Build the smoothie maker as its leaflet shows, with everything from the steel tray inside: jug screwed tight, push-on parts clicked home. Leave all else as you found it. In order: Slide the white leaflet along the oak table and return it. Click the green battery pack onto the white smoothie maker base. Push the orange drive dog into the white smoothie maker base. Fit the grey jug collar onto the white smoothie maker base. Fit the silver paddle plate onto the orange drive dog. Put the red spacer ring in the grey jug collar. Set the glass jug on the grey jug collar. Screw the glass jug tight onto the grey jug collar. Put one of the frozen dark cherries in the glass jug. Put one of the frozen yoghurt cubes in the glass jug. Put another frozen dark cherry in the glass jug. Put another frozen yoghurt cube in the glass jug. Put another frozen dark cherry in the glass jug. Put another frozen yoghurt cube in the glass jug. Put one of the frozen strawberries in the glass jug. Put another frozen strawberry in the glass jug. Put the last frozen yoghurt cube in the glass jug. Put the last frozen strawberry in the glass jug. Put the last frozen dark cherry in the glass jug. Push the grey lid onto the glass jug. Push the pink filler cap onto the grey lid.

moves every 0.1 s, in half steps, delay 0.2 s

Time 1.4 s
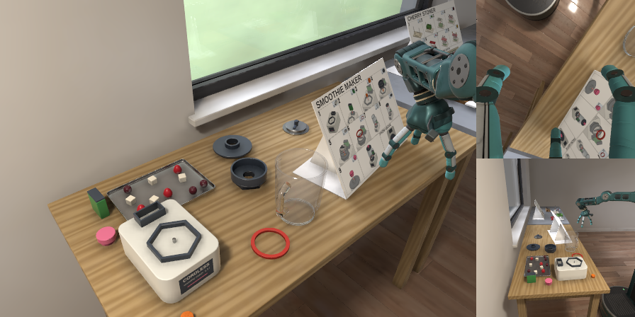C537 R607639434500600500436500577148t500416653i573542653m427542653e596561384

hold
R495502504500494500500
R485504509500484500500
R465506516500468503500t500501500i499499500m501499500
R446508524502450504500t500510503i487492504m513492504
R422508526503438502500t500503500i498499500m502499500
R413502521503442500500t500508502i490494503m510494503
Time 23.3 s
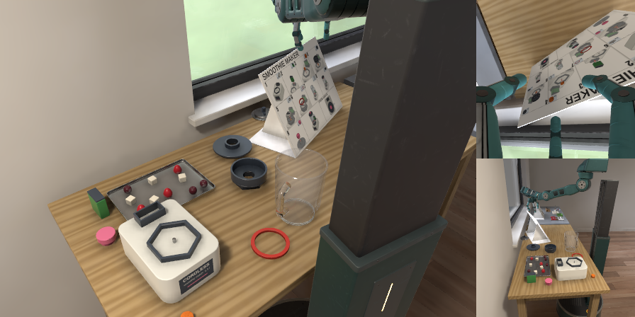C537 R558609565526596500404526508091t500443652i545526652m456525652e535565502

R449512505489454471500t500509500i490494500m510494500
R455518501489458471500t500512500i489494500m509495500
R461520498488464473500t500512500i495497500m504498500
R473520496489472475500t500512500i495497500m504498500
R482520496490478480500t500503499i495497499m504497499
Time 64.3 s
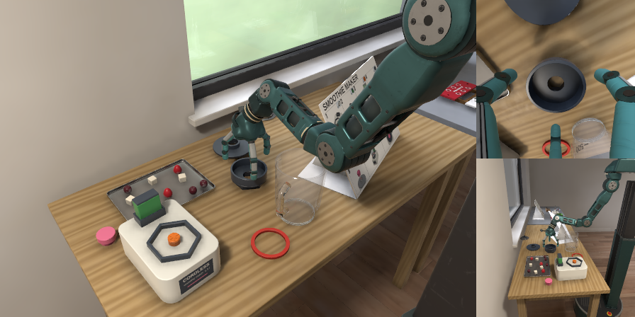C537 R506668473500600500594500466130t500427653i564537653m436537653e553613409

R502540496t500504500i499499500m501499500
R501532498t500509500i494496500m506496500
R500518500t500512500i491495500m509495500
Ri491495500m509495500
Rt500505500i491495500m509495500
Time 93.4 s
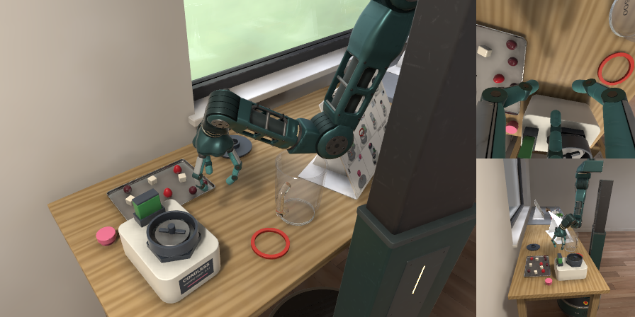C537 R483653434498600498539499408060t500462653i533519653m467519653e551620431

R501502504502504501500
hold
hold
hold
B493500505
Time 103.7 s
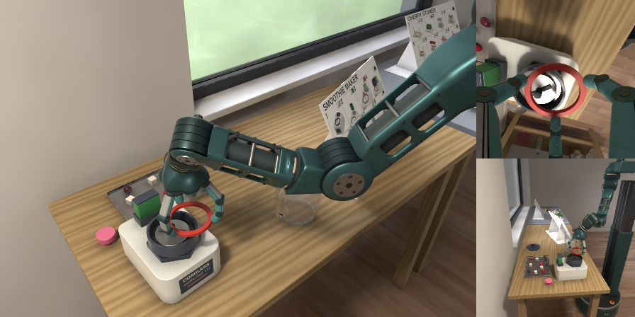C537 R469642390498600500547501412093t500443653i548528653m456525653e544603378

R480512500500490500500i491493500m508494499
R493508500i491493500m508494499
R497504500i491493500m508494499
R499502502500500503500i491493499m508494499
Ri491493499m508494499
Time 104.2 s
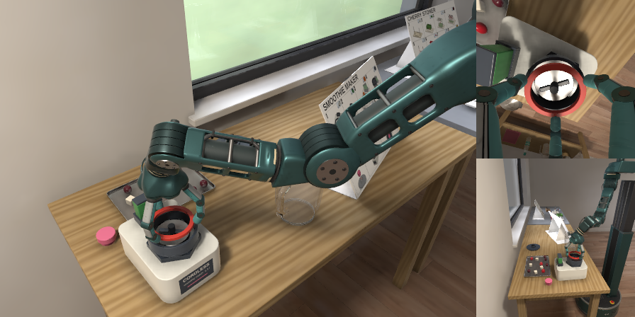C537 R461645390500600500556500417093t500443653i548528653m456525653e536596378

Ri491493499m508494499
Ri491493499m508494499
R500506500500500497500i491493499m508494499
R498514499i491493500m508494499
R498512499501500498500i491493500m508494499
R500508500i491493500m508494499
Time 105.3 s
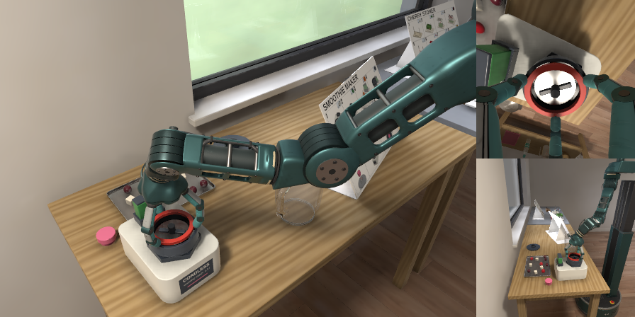C537 R461649391501600501556500417093t500443653i548528653m456525652e536596378

Ri492492499m507494499
Rt500504500i494494500m505495500
Rt500501500i498498500m502498500
Rt500499500i501500500m499500500
Ri501501500m499501500
Rt500498500i501501500m498501500
Rt500497500i502501500m497501500
Rt500494500i505503500m491505500
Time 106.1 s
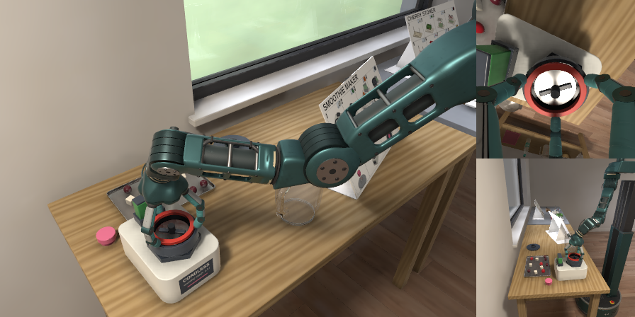C537 R461649391501600500556500417095t500442653i550529652m455526652e536596378

Rt500493500i505503500m488507500
Rt500497500m492505500
Ri502501500
hold
hold
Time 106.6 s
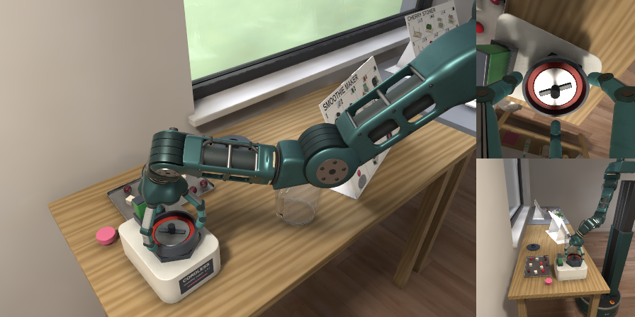C537 R461649390501600501556500417110t500435653i554531653m446531653e536596378

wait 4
R500484500
R503468502500502500500t500498500i502501500m498501500
R519450512500504500500t500496500i504502500m496502500
R539444524501508498500t500498500i502501500m499501500
R569450541500514500500t500494500i506503500m495503500
R594466558498520499500
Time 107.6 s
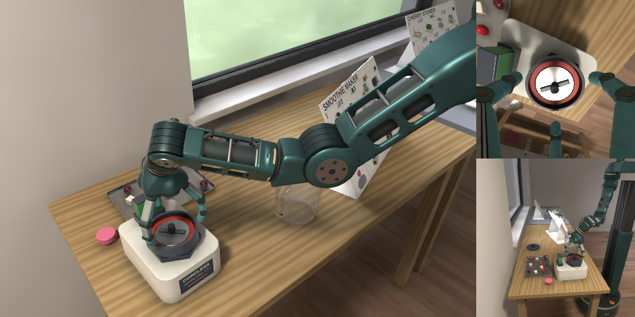C537 R462643391501600501555500416115t500434653i557533653m443533652e537597379

R610480567498524499500
R613486569501524498500t500499500i501500500m499500500
R614492568501524498500t500495500i504503500m495503500
R614496568501524498500t500498500i501501500m498501500
R616496569501526498500t500494500i506503500m494503500
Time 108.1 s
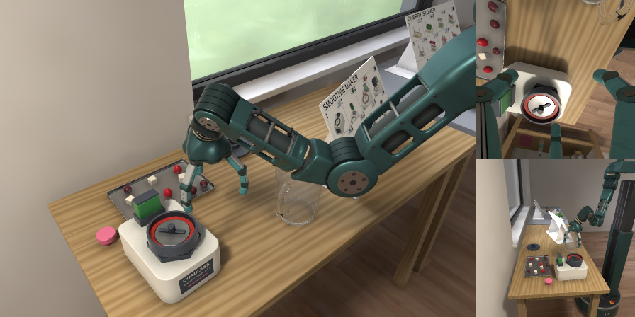C537 R486634406500600500540501408126t500429653i562536653m438536653e551608385

R616496569502526497500t500499500i502501500m499501500
R617500570502526497500t500493500i506504500m494503500
R614502568501526498500t500493500i506504500m494504500
R609506561498528499500
R595510553498528499500
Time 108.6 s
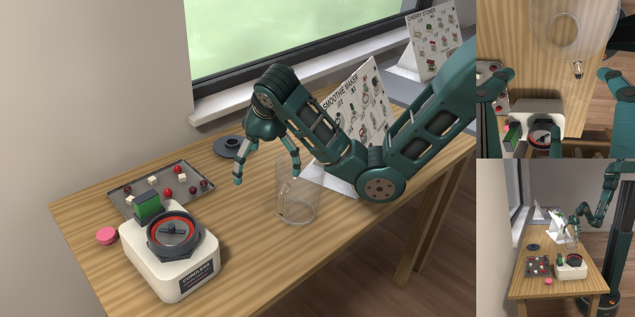C537 R516633423500600501518501402139t500422653i568539653m433539653e568617390

R569514539498522499500
R542512524498514499500
R519506512
R505502504501502498500
hold
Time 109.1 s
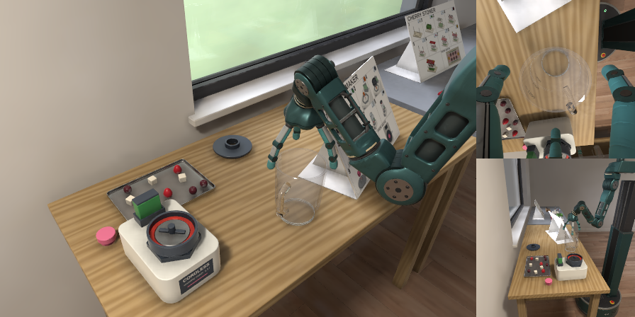C537 R537635435499600499498499400148t500416653i573542653m427542653e580620392

hold
R500514500
R500526503501502498500
R499530502
R499530502
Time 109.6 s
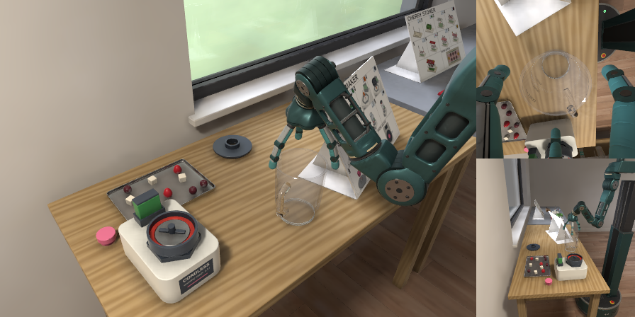C537 R538637436500600500497500400148t500416653i573542653m427542653e581620391

R500532500
R500530500t500502500i497499500m502499500
R500522500t500508500i493496500m507496500
R500514500t500511500i490494500m510494500
R500508500t500510499i491495499m510494499
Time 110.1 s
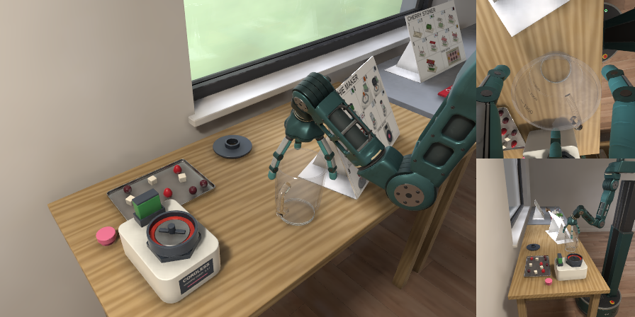C537 R538644436501600500496500400148t500416653i573542653m427542653e585621389

Rt500508499i491495499m509495499
Rt500505500i501501500m504498500
Rt500499501i498499501m502499501
Rt500503502i486492502m513492502
Rt500513503i472484501m526485501
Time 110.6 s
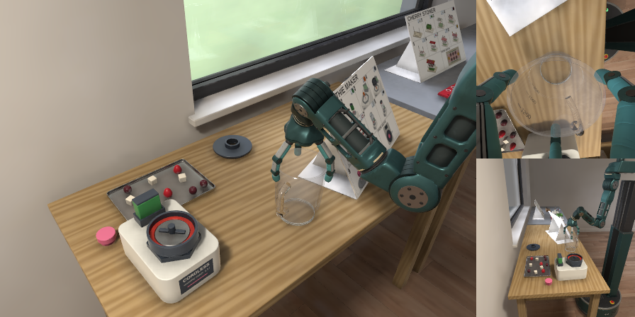C537 R537647436501600500496500400128t500429653i564537652m438536652e586621388

Rt500521502i465480499m534481499
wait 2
R500490500
R500478500
R496460502
R488448503502502501500
R463446510500510503500
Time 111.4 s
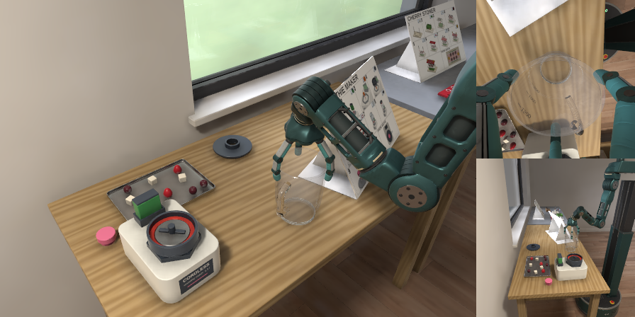C537 R538645436501600500496500400124t500430654i561535653m440535653e585621389

R434460518499516502500
R404478526499522502500
R386490530499528502500
R380494530499534502500
R382496527500536503500
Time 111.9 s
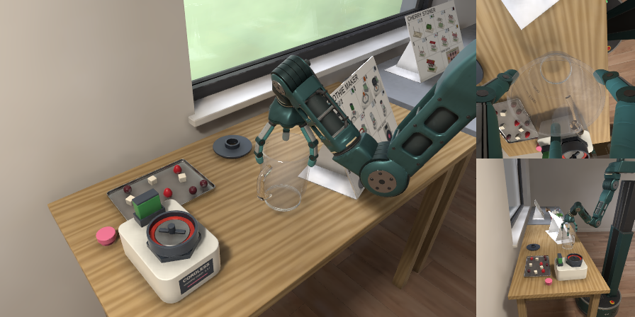C537 R525636439500600500486501401124t500430654i561535653m440535653e570616396

R390496523499538504500
R396492520498540506500
R405490517497544508500
R413488510497550510500
R422486504498558513500
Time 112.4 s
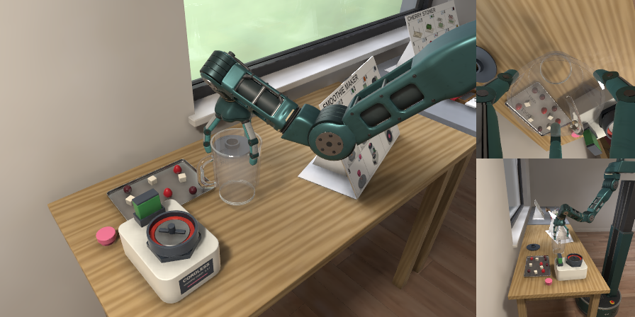C537 R494636446499600499454499411124t500430654i561535653m440535653e544599405

R430484497498564519500
R439482492498570523500
R445478487498576526500
R449474485496582529500
R450474483493584530500
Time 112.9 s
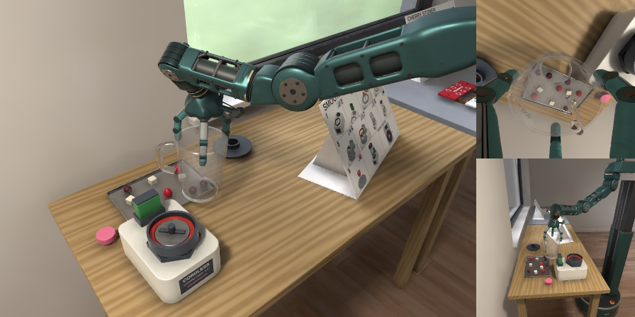C537 R474635447487599501415489448124t500430654i561535653m440535653e528574411

R453470483491584528500
R456464479488584526500
R458456476485584524500
R462448474480584520500
R465434469476584515500i467479499
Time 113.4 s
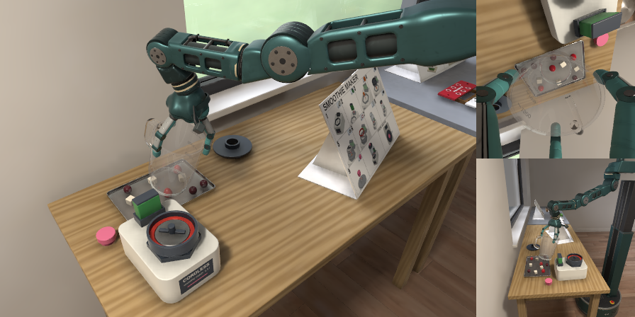C537 R462629443470595512406468513124t500430654i561535653m440535653e523562413

R471422466476584509500i467479499
R477410460475580504500i467479499
R482408454473578500500i467479499
R491418441473576492500i467479499
R501434426472572487500i467479499
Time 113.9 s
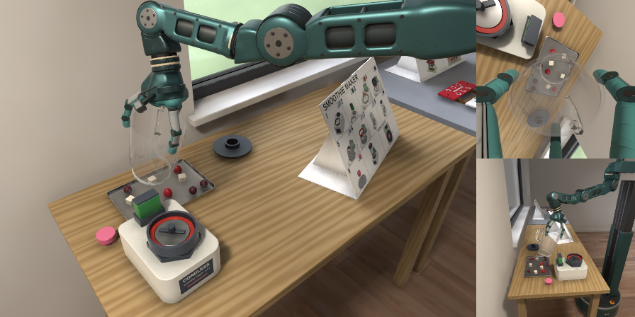C537 R453615435471594518448469580124t500430654i561535653m440535653e521554413

R512460410474566481500i467479499
R522484400476562479500i467479499
R532508394482554481500i467479499m532480498
R536522397487546488500i467479499m532480498
R537534413494536495500i467479499m532480498
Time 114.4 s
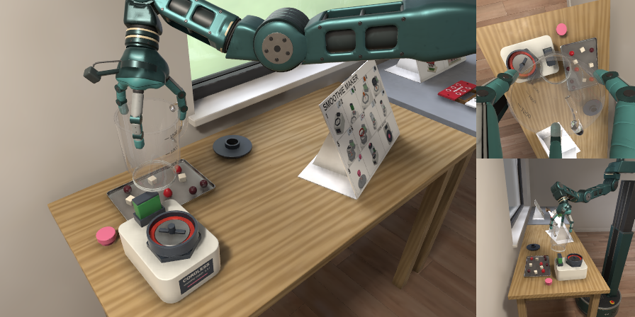C537 R453599413494600505513496599124t500430654i561535653m440535653e520558407

R532538434497526500500i467479499m532480498
R521530458500516503500i467479499m532480498
R514516475500510503500i467479499m532480498
R507504490i467479499m532480498
R502498497i467479499m532480498
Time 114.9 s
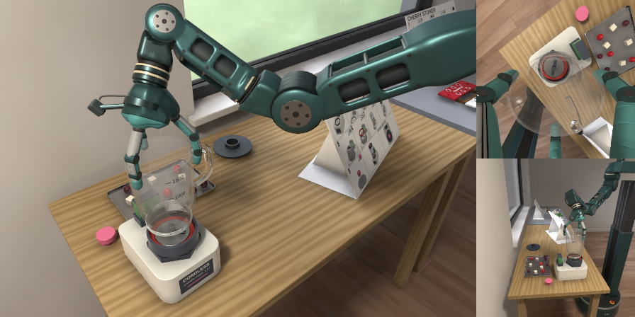C537 R461608393499600499541501591124t500430654i561535653m440535653e527581396

Ri467479499m532480498
R503494500503500500500i467479499m532480498
R503494500i467479499m532480498
Ri467478499m532480498
Ri467478499m532480498
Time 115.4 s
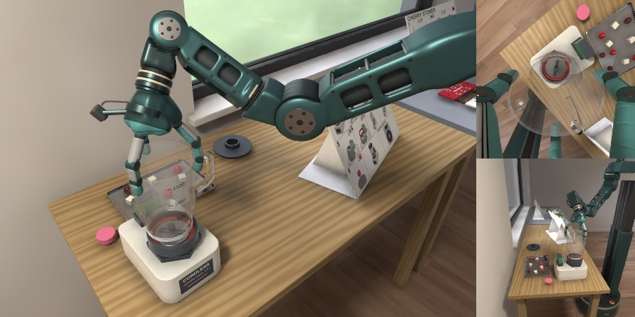C537 R461610391498600500544501590124t500430654i561535653m440535653e528583395

R502500501500500497500i467478499m532480498
R502504501i467478499m532480498
R503506502t500519501i467478499m532480498
R503504500501500498500i467478499m532480498
R503504500i467478499m532480498
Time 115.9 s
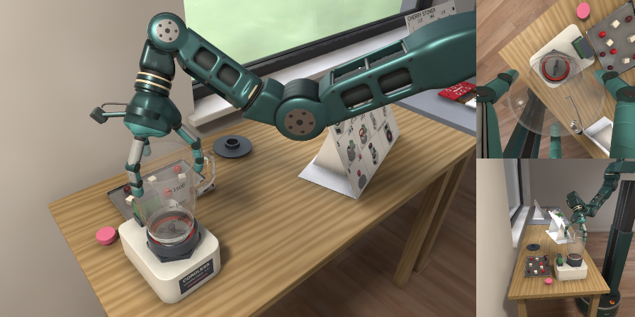C537 R461611391500600500544500590124t500430654i561535653m440535653e527583395

R501502498i467478499m532480498
R503500500i467478499m532480498
Ri468478499m532480498
Ri467478499m532480498
Ri468478499m532480498
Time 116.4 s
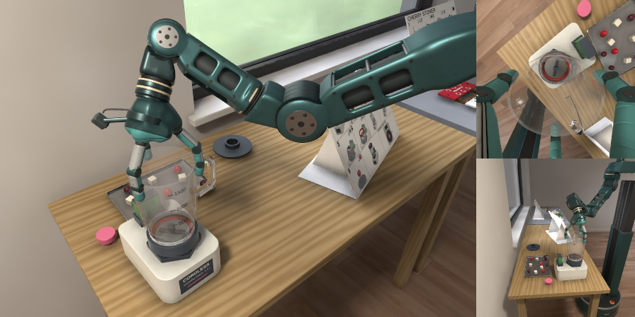C537 R462613391500600500544500590124t500430653i561535653m440535653e528584395

R502496501i468478499m532480498
R502498501i468478499m532480498
R502500501500504500500i468478499m532480498
R502502501501520498500i468478499m532480498
R502502501501538498500i468478499m532480498
R502502501501560498500i468478499m532480498
R502502501500576500500i468478499m532479498
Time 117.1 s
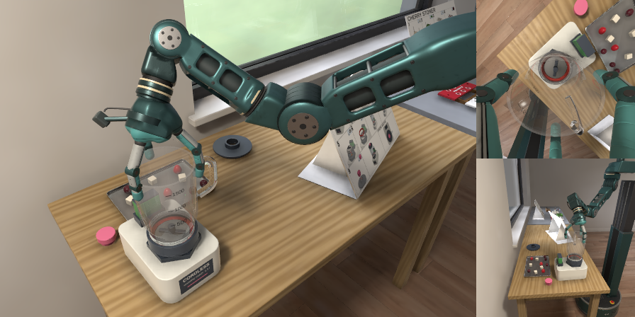C537 R462613391500600501552500585124t500430653i561535653m440535653e529585395

R502502501500582500500i468478499m532479498
R500500500500580500500i468478499m532479498
R500498500501560498500i468478499m532479498
R502494501500534500500i468477499m532479498
R502492501500514500500i468477499m532479499
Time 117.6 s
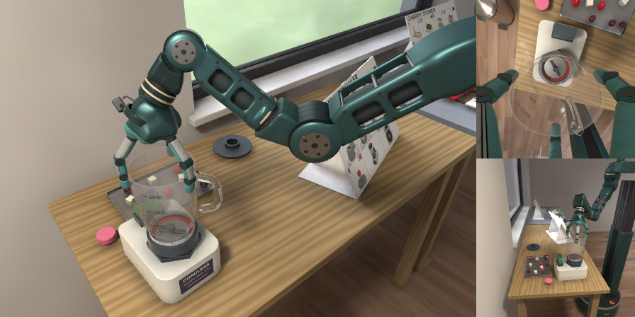C537 R462613391500600500594500534124t500430653i561535653m440535653e533591390

R502488501i468477499m532479499
Ri468477499m532479498
R502488501500500500500i468477499m532479498
Ri468477499m532479498
Ri468477499m532479498
R502492501t500514502i476483501m524484500
R502494501t500505501i492494501m508495501
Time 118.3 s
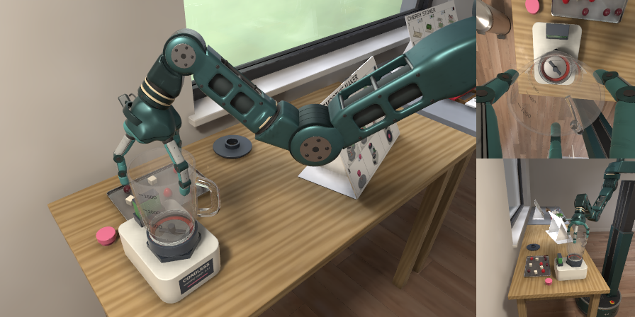C537 R461613391500600500597499524124t500430653i561535653m440535653e533592389

Rt500499500i501500500m499500500
Rt500499500i501501500
Rt500498500i501501500m499501500
Rt500498500i502501500m499501500
Rt500494500i505503500m496503500
Rt500490499i509505500m490506500
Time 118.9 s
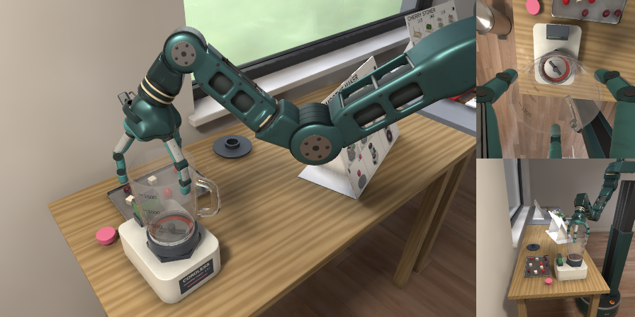C537 R461612391500600500597500524129t500427653i563537653m437536653e533592389

Rt500490499
hold
Rt500498500
hold
hold
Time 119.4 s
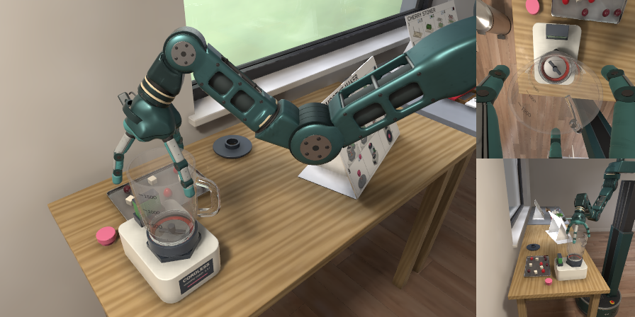C537 R462612391500600500597499524148t500415652i573542652m427542652e533592389

hold
R500496500
R500484500
R500466500
R505442504500498503500
R512424511504494508500
R526424532516486519500
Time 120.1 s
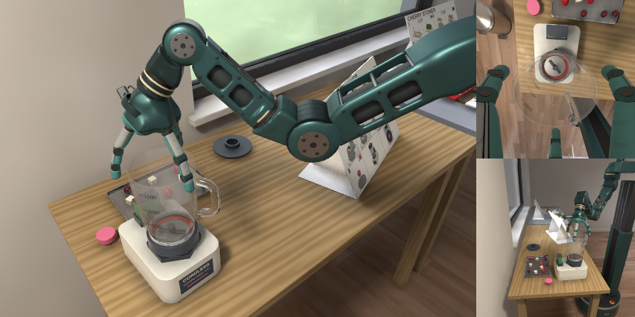C537 R462608391500600500597500524148t500416653i573542652m427542653e532590389

R542440551526480532500
R551474558531478538500
R548506556533480537500
R533542537524486525500
R516566519513494512500
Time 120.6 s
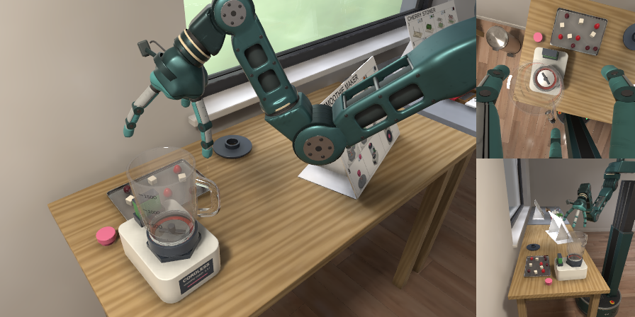C537 R470594402474595517590517540148t500416653i573542652m427542653e536594392

R504566505505498504500
R499550502
R498528499
hold
hold
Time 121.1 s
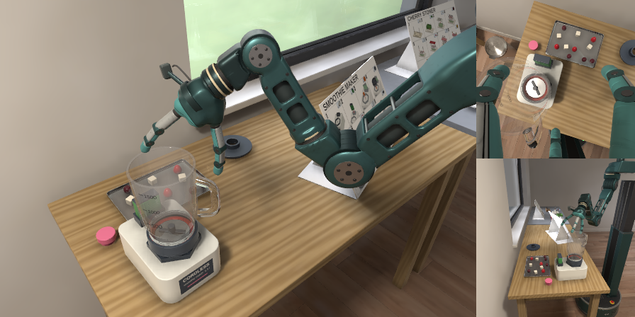C537 R473607406465591524586521546148t500416653i573542652m427542653e551607391

hold
R501500478
R501500456
R496500432
R485500419
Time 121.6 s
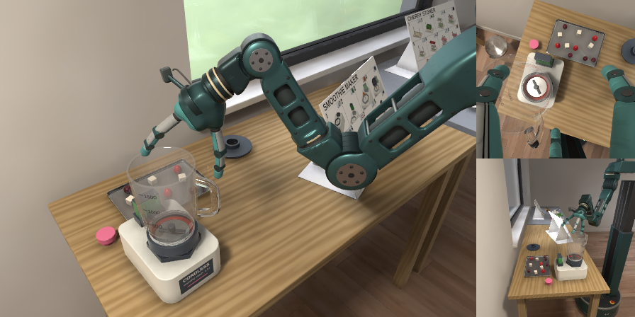C537 R473608405465591524586521546148t500416653i573542652m427542653e552608390

R464500411
R440500410
R413500420
R391500436
R378500466
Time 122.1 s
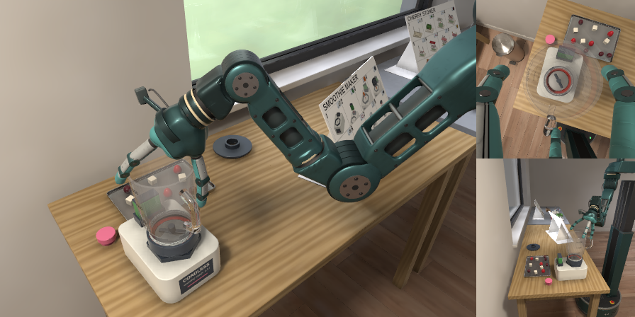C537 R466608385465591524586521546148t500416653i573542652m427542653e548606380

R372500497
R377498535
R388498566
R408498596
R433500617
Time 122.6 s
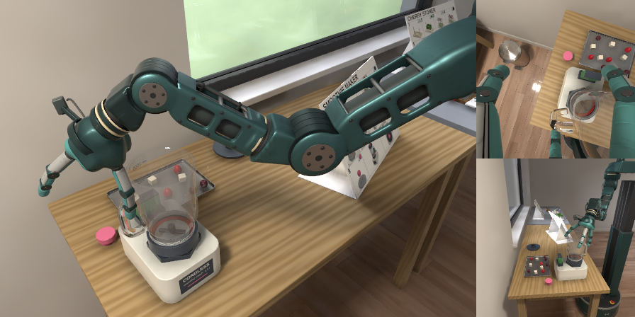C537 R432608380466591525587520546148t500416653i573542652m426543652e529587376

R468500631
R500498634m502499500
R535498631
R564500618
R592502594
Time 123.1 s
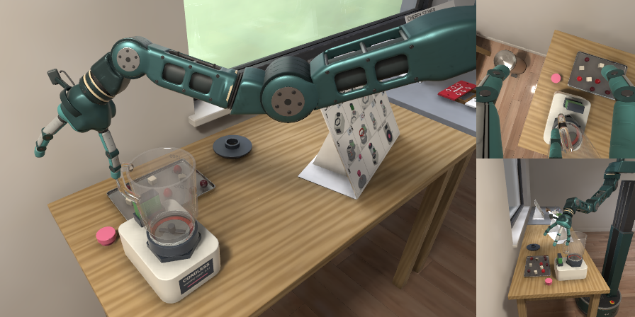C537 R422608410466591524586521546148t500416653i573542652m427542652e521571392

R611502568m500500501
R625502530
R630502500
R625502463m499501500
R613502435m499501499
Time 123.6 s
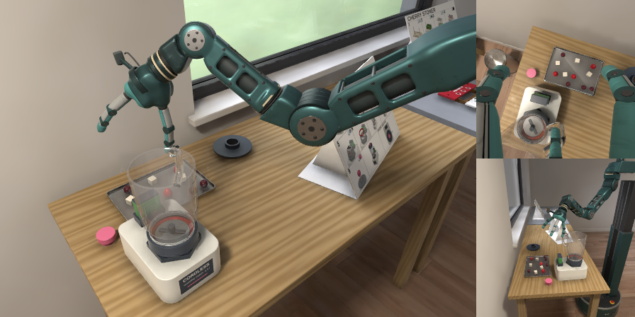C537 R448608428464590524586522546148t500416653i573542652m428542653e536591403

R589502404
R564504388
R530504373
R499502367
R462500374
